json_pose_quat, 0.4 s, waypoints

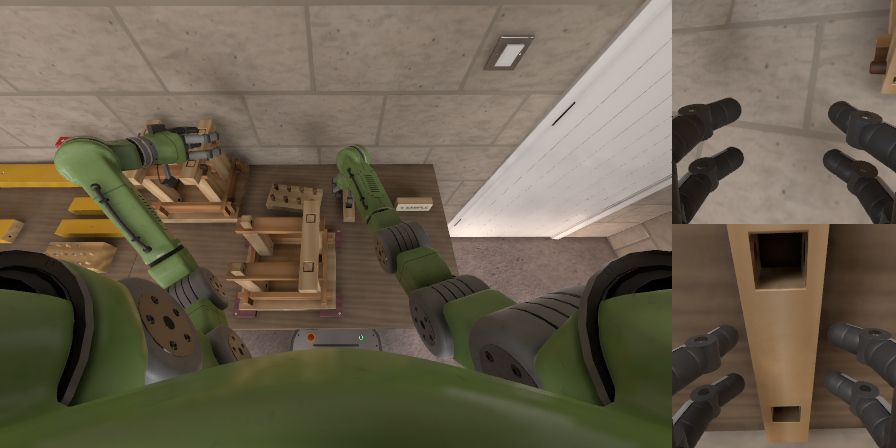R 639 -47 35, 26 0 -97, 0 100 0, 56, tips 19 -36 146, 18 36 146, -18 36 146, -18 -36 146. L 582 342 348, 76 -38 -53, 36 92 -14, 55, tips 18 36 146, 18 -35 147, -18 -36 146, -18 36 146. Base. Head 0 63. Camera 97 2 820, 45 0 -89, 0 -100 0
{"right": {"position": [0.639, -0.047, 0.035], "rotation": [0.130, 0.001, 0.991, 0.000], "gripper": 0.056, "thumb": [0.019, -0.036, 0.146], "index": [0.018, 0.036, 0.146], "middle": [-0.018, 0.036, 0.146], "ring": [-0.018, -0.036, 0.146]}, "left": {"position": [0.582, 0.342, 0.348], "rotation": [0.460, 0.130, 0.866, -0.150], "gripper": 0.055, "thumb": [0.018, 0.036, 0.146], "index": [0.018, -0.035, 0.147], "middle": [-0.018, -0.036, 0.146], "ring": [-0.018, 0.036, 0.146]}, "base": [0.000, 0.000, 0.000], "head": [0.000, 1.100]}

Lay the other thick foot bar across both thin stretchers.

{"right": {"position": [0.639, -0.047, 0.023], "rotation": [0.132, 0.001, 0.991, 0.001], "gripper": 0.048, "thumb": [0.019, -0.032, 0.147], "index": [0.018, 0.032, 0.147], "middle": [-0.018, 0.033, 0.147], "ring": [-0.018, -0.032, 0.147]}}
